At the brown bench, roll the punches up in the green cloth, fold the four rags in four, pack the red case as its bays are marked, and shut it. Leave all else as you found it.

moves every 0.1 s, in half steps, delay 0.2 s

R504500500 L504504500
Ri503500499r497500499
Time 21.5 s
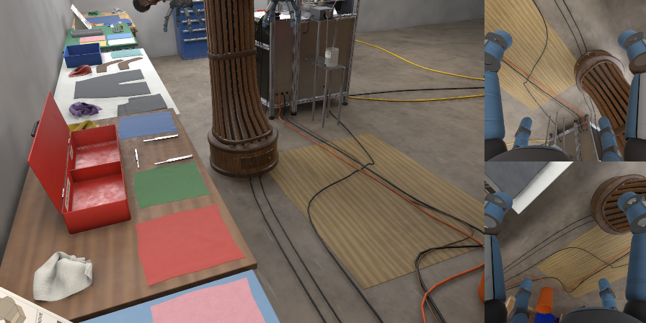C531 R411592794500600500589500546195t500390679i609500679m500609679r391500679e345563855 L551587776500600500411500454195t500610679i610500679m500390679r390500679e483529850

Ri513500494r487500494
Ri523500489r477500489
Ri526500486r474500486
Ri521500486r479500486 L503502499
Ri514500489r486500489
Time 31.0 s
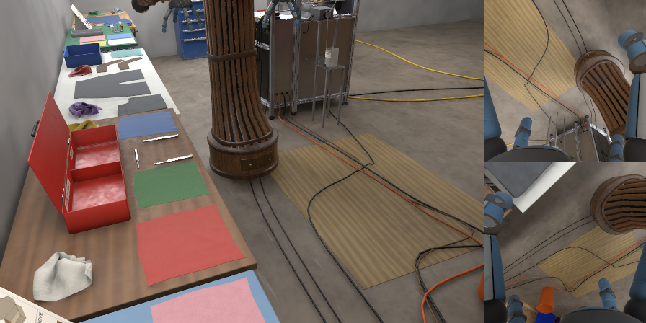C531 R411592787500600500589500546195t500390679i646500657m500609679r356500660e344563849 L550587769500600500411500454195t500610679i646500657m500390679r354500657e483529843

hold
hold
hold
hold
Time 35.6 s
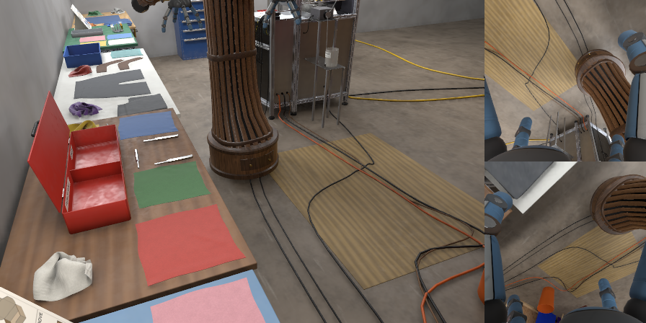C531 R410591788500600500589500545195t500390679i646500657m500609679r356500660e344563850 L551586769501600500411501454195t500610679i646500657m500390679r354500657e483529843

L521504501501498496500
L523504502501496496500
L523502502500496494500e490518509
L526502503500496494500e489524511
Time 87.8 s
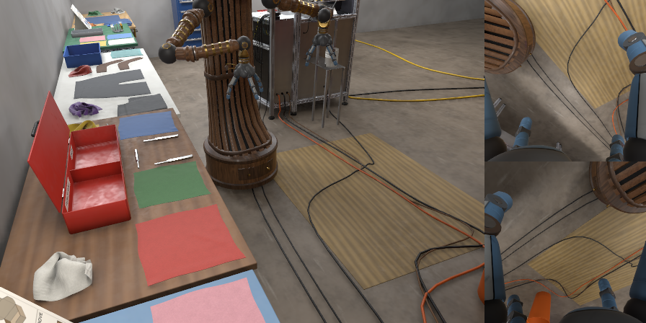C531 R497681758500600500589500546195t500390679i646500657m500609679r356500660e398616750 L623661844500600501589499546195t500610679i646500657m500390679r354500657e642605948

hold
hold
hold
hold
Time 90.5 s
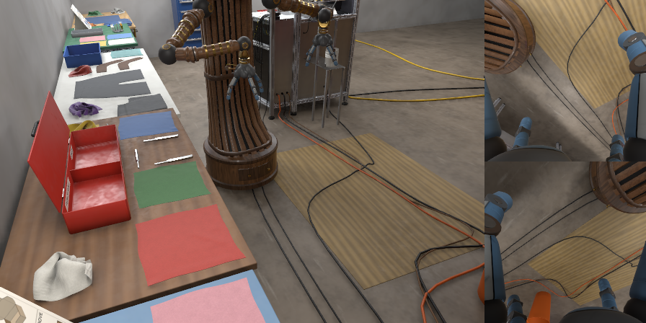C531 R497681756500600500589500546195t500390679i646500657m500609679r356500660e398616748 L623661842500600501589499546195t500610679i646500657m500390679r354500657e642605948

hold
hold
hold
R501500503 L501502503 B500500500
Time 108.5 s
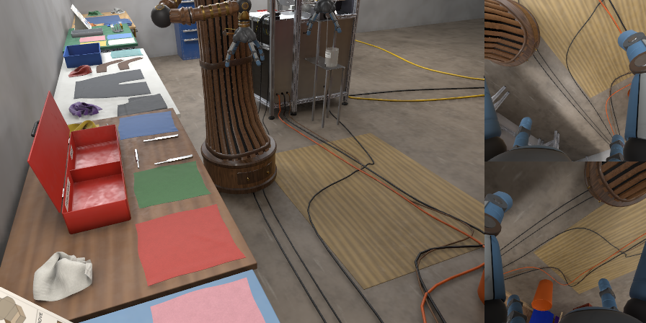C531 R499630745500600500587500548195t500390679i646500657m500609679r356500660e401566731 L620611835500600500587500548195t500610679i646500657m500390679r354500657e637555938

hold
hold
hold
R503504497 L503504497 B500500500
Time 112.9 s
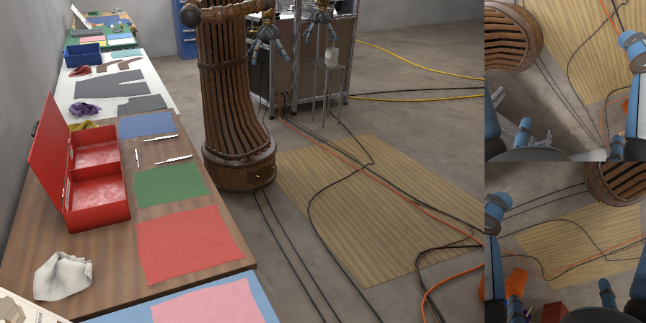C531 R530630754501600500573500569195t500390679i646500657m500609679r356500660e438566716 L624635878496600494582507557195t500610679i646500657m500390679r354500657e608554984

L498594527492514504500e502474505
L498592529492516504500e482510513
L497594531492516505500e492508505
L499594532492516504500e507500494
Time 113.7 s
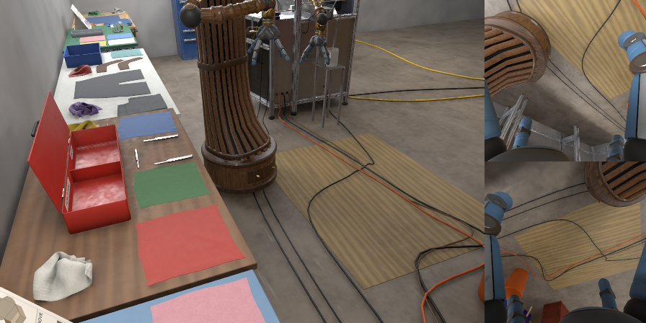C531 R530630754501600500573500569195t500390679i646500657m500609679r356500660e438566716 L622677891487598483593518533195t500610679i646500657m500390679r354500657e612546982

L498594529494516504500
L498594529492516504500
L498594529492516504500
L498596529492516504500
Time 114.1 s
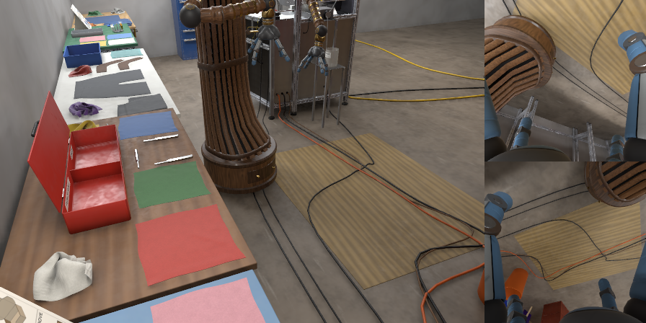C531 R530630754501600500573500569195t500390679i646500657m500609679r356500660e438566716 L620697897482596480595522520195t500610679i646500657m500390679r354500657e611556980

L500596530495516502500
L500596528495514502500e462566492
L500594528493516502500e454570491
L498596529493516502500
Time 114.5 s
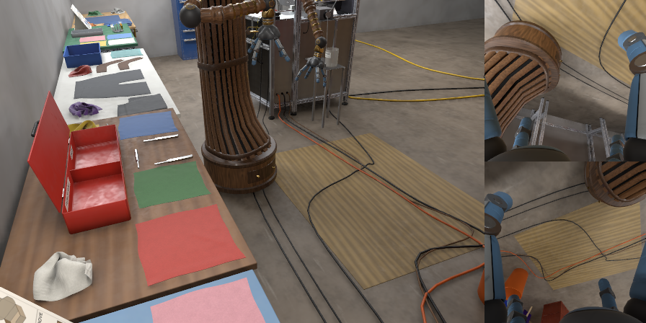C531 R530630754501600500573500569195t500390679i646500657m500609679r356500660e438566716 L619717903476594477596526507195t500610679i646500657m500390679r354500657e609568975

L500596530495516502500
L500596528495516502500
L502594529495516502500
L502588529497514501500
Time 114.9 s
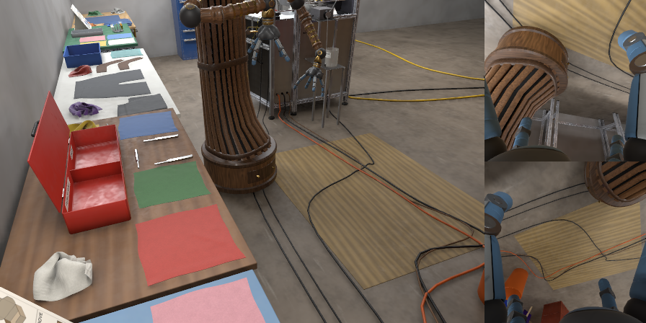C531 R530630754501600500573500569195t500390679i646500657m500609679r356500660e438566716 L618737908470592474595529494195t500610679i646500657m500390679r354500657e600587969

L502558522500508500500e473536481
L502526511e482508508
L507508505e492490521
hold
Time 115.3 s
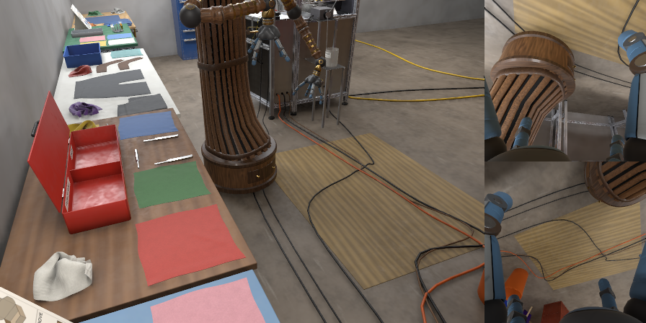C531 R530630754500600500573500569195t500390679i646500657m500609679r356500660e438566716 L617751913466590473594531486195t500610679i646500657m500390679r354500657e593602958

hold
R504506500 L504508501
R503512499e471506504 L504514501e497496520
R503518499e471514504 L504520500e499502521
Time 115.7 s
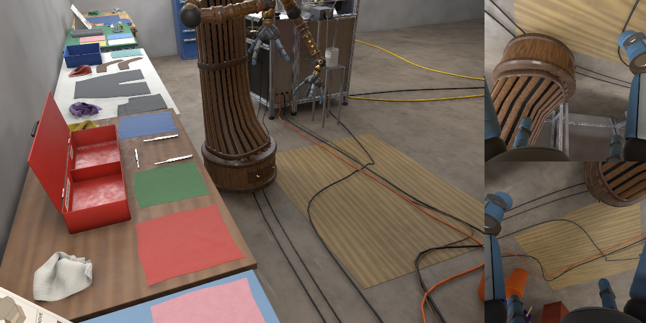C531 R530630754500600500573500569195t500390679i646500657m500609679r356500660e438566716 L617751913467591474594530485195t500610679i646500657m500390679r354500657e593602958

R504522500e471520502 L504526500e499510521
R504528500e473524503 L504532501e497516520
R504536500e473532503 L504538501e495522519
R504542500e471538504 L504544500e496528518
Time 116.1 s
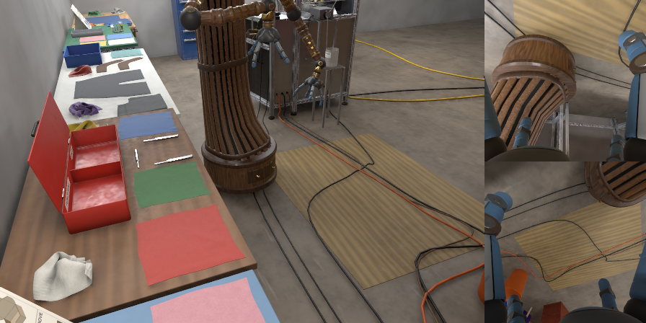C531 R530634754501600500573500569195t500390679i646500657m500609679r356500660e438569716 L617755913467591474594530485195t500610679i646500657m500390679r354500657e593605958

R503548499e471540504 L504550500e497534514
R503552499e470542506 L504556500e496538511
R504552500e473544505 L506556502e494538511
R504548501e473542505 L504552501e494534515
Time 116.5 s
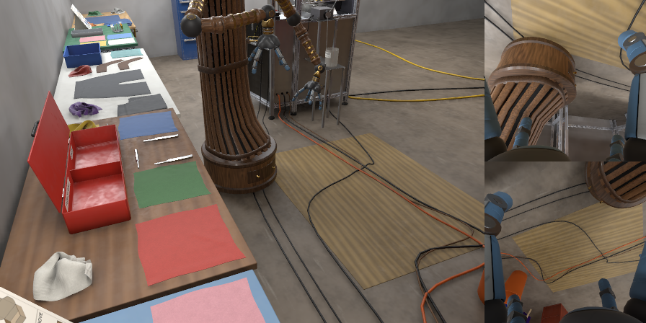C531 R530642754500600500573500569195t500390679i646500657m500609679r356500660e437578716 L617763913467591474594530486195t500610679i646500657m500390679r354500657e593613957

R504542501e473540503 L504546500e497530520
R503544499e473540503 L504548500e495532519
R503546499e473542503 L504548501e497532520
R503546499e473542503 L502548501e499530519
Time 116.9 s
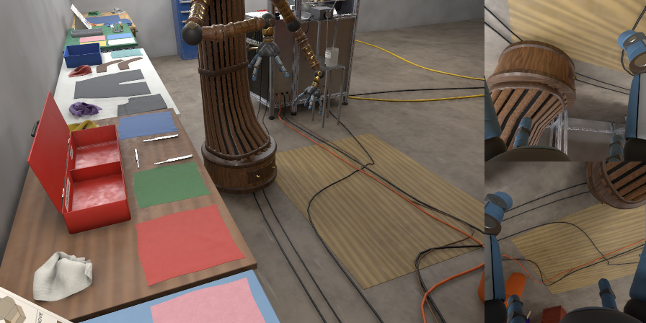C531 R530653754501600500573500569195t500390679i646500657m500609679r356500660e437587716 L617774913467591474594530486195t500610679i646500657m500390679r354500657e592624956

R504544500e475540504 L504548501e497530518
R504546500e475540504 L504550500e496534518
R504546501e475542504 L504550500e496534518
R502548501e473542505 L504550501e494534517
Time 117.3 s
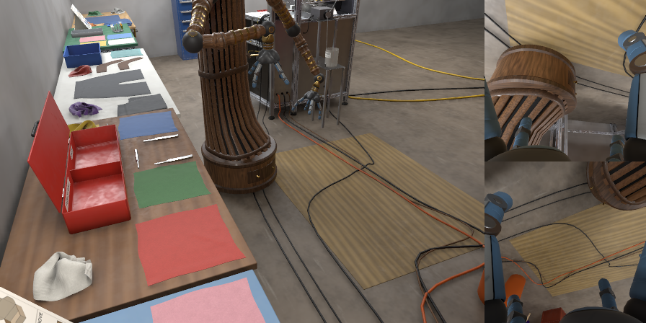C531 R530663754500600500573500569195t500390679i646500657m500609679r356500660e437597716 L617784913467591474594530486195t500610679i646500657m500390679r354500657e592633956

R503544499e473540503 L504548501e497530518
R503546499e475542504 L504548501e497532518
R504544500e475542504 L504548500e499530519
R504546500e475542504 L504550500e496534516
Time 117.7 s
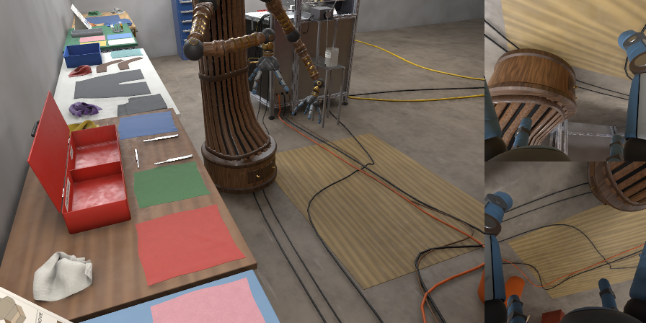C531 R530672754501600500573500569195t500390679i646500657m500609679r356500660e437606716 L617793913467591475594530486195t500610679i646500657m500390679r354500657e592643956

R503544499e475540504 L504548501e497530518
R502546501e475542504 L502548501e496532518
R502546501e475540504 L504548501e497530518
R504548500e478542502 L504550501e496534516
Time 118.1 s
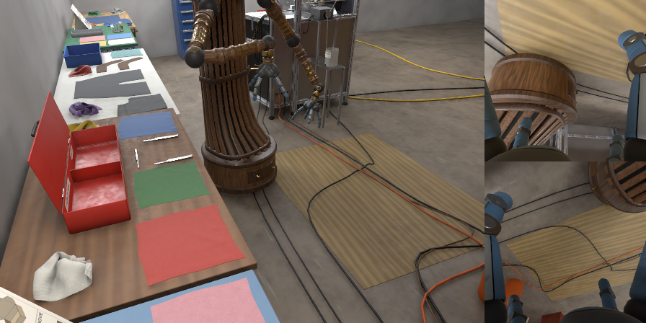C531 R530682754500600500573500569195t500390679i646500657m500609679r356500660e437616716 L617803913467591475594530486195t500610679i646500657m500390679r354500657e592652956

R504544500e478540502 L504548501e499530519
R503544499e477542504 L503548499e498532516
R503546499e475542504 L504550500e494534515
R502548501e477542504 L504550501e496534516
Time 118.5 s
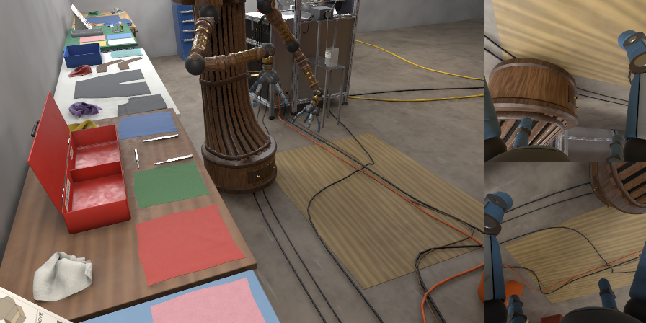C531 R530691754500600500573500569195t500390679i646500657m500609679r356500660e437625716 L617812913467591475594530486195t500610679i646500657m500390679r354500657e592662957

R502548501e478542502 L504550501e498532516
R503546499e478542502 L504548501e500532517
R504544500e478542502 L502548501e500530517
R504542500e478540502 L502546501e500530517
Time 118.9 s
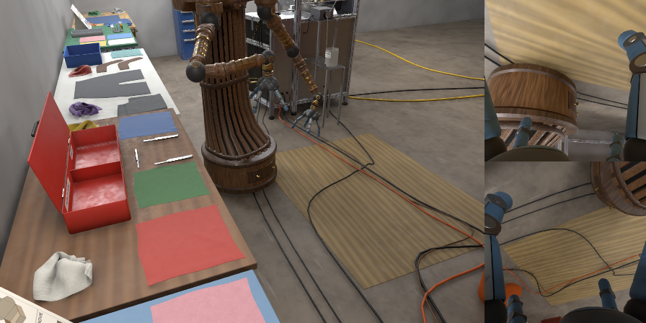C531 R530701754500600500573500569195t500390679i646500657m500609679r356500660e437635717 L617822913467591475594530486195t500610679i646500657m500390679r354500657e592671957

R502546501e478540502 L503548499e496532516
R502546501e478542502 L504550501e496534516
R503546499e478542502 L504548501e500532517
R503546499e480542503 L504548501e500532517
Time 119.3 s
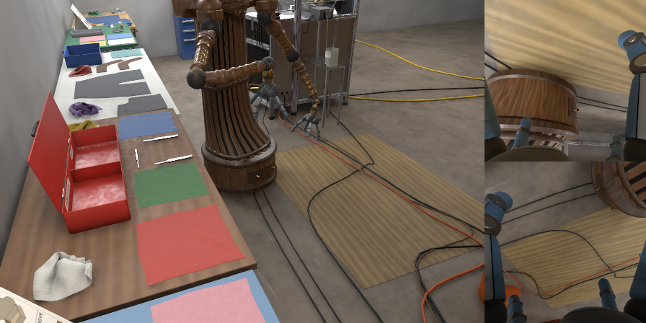C531 R530711754500600500573500569195t500390679i646500657m500609679r356500660e437644717 L617831913467591474594530486195t500610679i646500657m500390679r354500657e592680957

R502546501e480542503 L502550501e498534516
R502546501e480542503 L502550501e498532516
R503544499e480542503 L502546501e500530517
R503540499e480540503 L504542501e499528519
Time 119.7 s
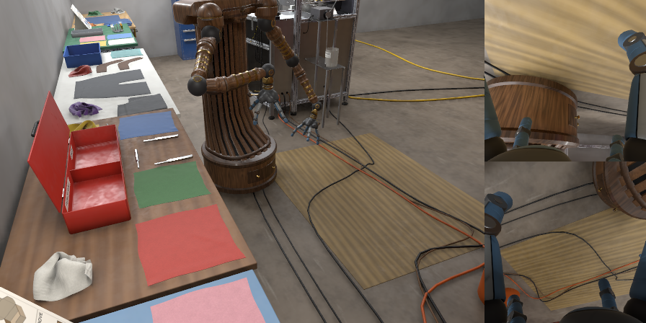C531 R530720754500600500573500569195t500390679i646500657m500609679r356500660e437654716 L617841913467591474594530486195t500610679i646500657m500390679r354500657e592690957

R502536501e480536501 L504538501e500524523
R502530501e481530499 L502532501e502518524
R504522500e482520502 L502526501e501510520
R504516500e482512502 L504518501e499504515
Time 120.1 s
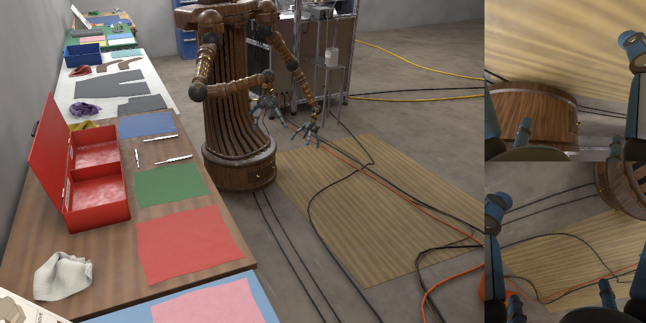C531 R530728754500600500573500569195t500390679i646500657m500609679r356500660e436663716 L617849913467591474594530485195t500610679i646500657m500390679r354500657e592698958

L503512499
hold
hold
hold
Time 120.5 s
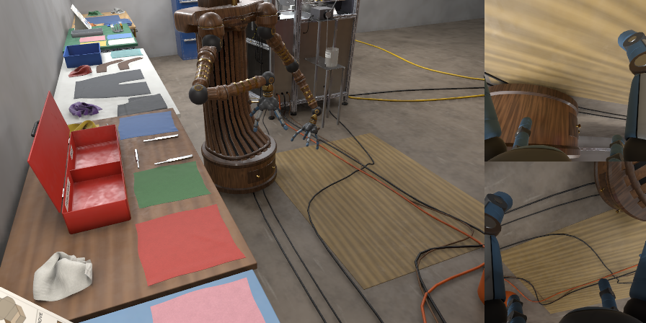C531 R531730754500600500573500569195t500390679i646500657m500609679r356500660e437666716 L617851913467591474594530485195t500610679i646500657m500390679r354500657e592702959

R502506501 L504508501
R502514501e480512503 L504518501e501502515
R503528499e480526503 L502532501e500516517
R503544499e480538503 L500546500e499530515
R503554499e479544505 L502556501e497538507
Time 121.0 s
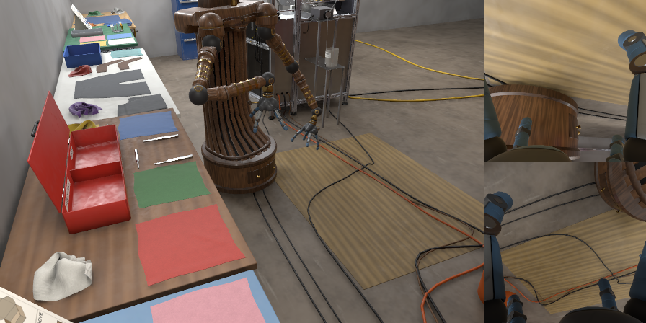C531 R531732754501600500573500569195t500390679i646500657m500609679r356500660e437667716 L617853913467591474594530485195t500610679i646500657m500390679r354500657e592703958

R502556501e479546505 L502558501e494542504
R502548501e480542503 L502550501e498534512
R502544501e480540503 L504546501e499530515
R503542499e482540502 L504546500e499530515
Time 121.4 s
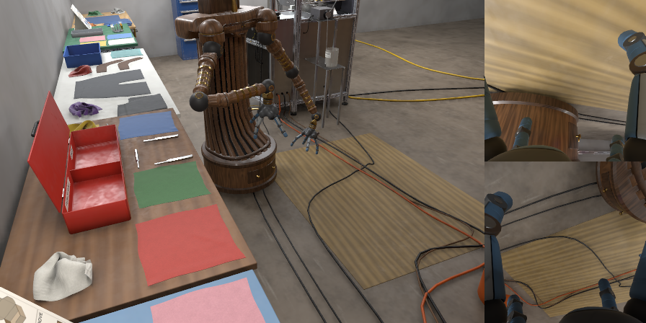C531 R531743754500600500573500569195t500390679i646500657m500609679r356500660e436677717 L617864913467591474594530486195t500610679i646500657m500390679r354500657e592713957

R503544499e482540502 L503546499e501530515
R502544501e482540502 L502546501e501530515
R502536501e483536500 L502540501e502524522
R502522501e483526500 L502526501e503512527
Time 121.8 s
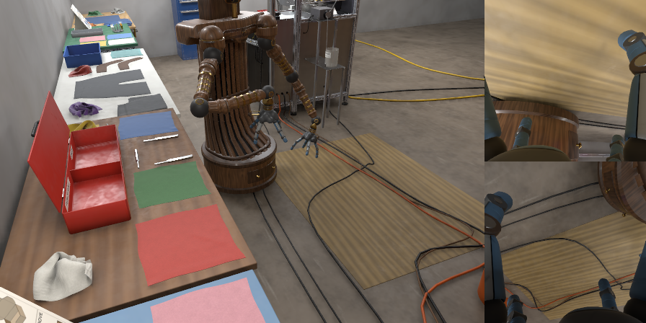C531 R531752754500600500573500569195t500390679i646500657m500609679r356500660e436686717 L617872913467591474594530486195t500610679i646500657m500390679r354500657e592722957

hold
R503502499
hold
hold
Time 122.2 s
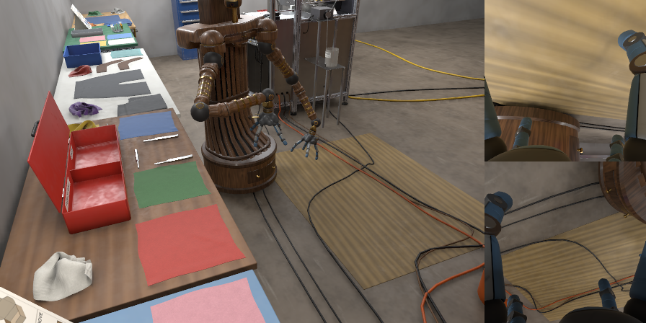C531 R531755754501600500573500569195t500390679i646500657m500609679r356500660e436691716 L617876914467591475594530485195t500610679i646500657m500390679r354500657e593727959

hold
R502502501 L502504501
R502498501e482494504 L502500501e499484515
R503490499e482486504 L502492501e500478513
R503484499e482478504 L502486501e500470513
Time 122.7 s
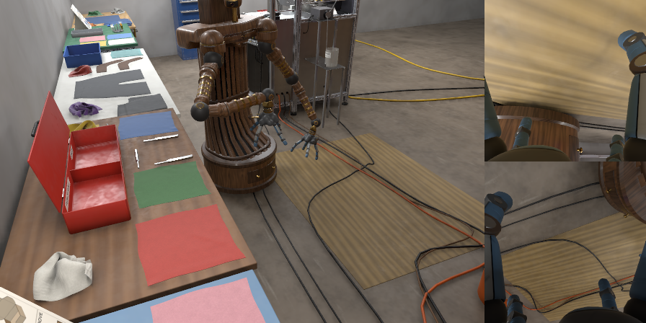C531 R531755754500600500573500569195t500390679i646500657m500609679r356500660e436691716 L617876913467591474594530485195t500610679i646500657m500390679r354500657e592727959

R502478501e482474504 L502482501e500466513
R502472501e482468504 L502474501e500460513
R502466501e482460504 L502468501e500452513
R503462499e482456502 L502462501e499448515
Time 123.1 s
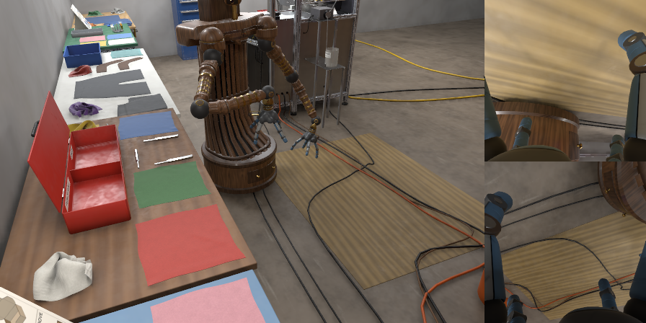C531 R531750754501600500573500569195t500390679i646500657m500609679r356500660e436687716 L617871913467591474594530485195t500610679i646500657m500390679r354500657e592722959

R503456499e482454502 L500458500e499444519
R503450499e483452500 L502452501e502440524
R502456501e480456501 L503458499e501444520
R500464500e480460503 L503466499e500452513
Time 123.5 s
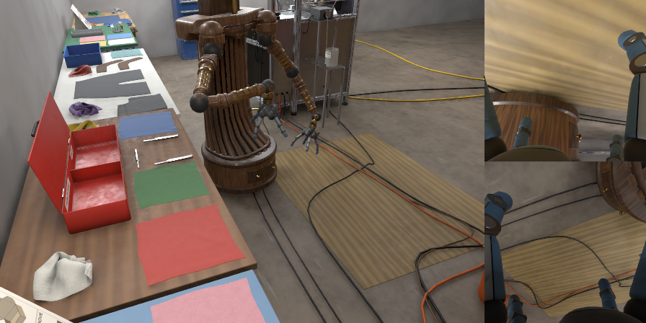C531 R531742754500600500573500569195t500390679i646500657m500609679r356500660e437678716 L617862913467591475594530485195t500610679i646500657m500390679r354500657e592713959

R500466500e480462503 L502468501e498452510
R503464499e480458503 L502466501e498450512
R504462500e482458504 L502466501e500450513
R502460501e480458501 L502464501e499448515
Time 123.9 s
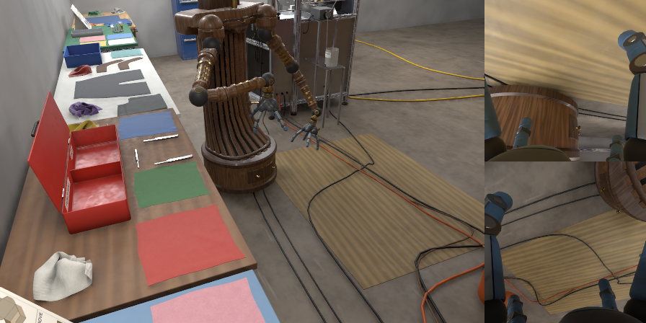C531 R530731754500600500573500569195t500390679i646500657m500609679r356500660e437669716 L617851913467591474594530485195t500610679i646500657m500390679r354500657e593704960

R502460501e480458503 L502462501e500448517
R503462499e480458503 L502464501e499450515
R503466499e480460503 L502468501e498452512
R502466501e480460503 L503468499e498452512
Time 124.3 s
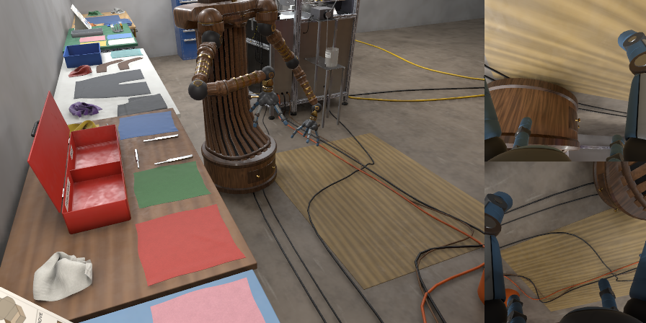C531 R530721754501600500573500569195t500390679i646500657m500609679r356500660e437660716 L617842913467591474594530485195t500610679i646500657m500390679r354500657e593694960

R502462501e480458503 L503464499e499448515
R503460499e480458503 L504464501e499448515
R503462499e480458503 L504466501e499450515
R502464501e478460502 L502466501e499450515
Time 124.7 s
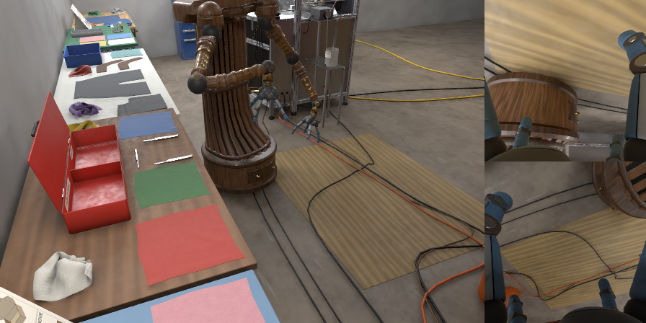C531 R530714754500600500573500569195t500390679i646500657m500609679r356500660e437651716 L617835913467591474594530485195t500610679i646500657m500390679r354500657e593686960

R502464501e478460502 L502466501e499450515
R503464499e478460502 L502466501e499450515
R504464500e478460502 L503466499e499450515
R504464500e478460502 L504466501e497450514
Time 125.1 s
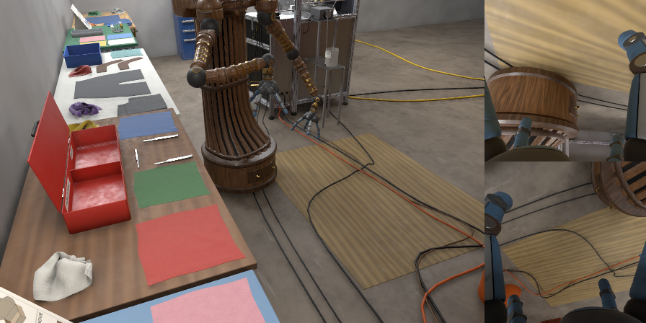C531 R530704754500600500573500569195t500390679i646500657m500609679r356500660e437642716 L617825913467591474594530485195t500610679i646500657m500390679r354500657e593677960

R503464499e477460504 L504466501e497450514
R502462501e478458502 L502464501e498448516
R502462501e478458502 L503464499e498448516
R503464499e477458504 L502466501e499450515
